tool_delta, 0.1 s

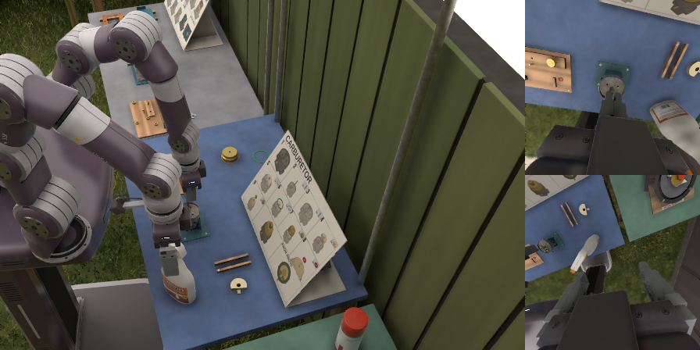R -157 933 626, 0 100 0, 13 0 -99, 94. L -161 1153 948, 0 100 -1, 32 -1 -95, 4. Base. Camera 1292, 2 75 67, 100 -3 0

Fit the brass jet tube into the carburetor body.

R500500500 L501500506500499500502 B500500500
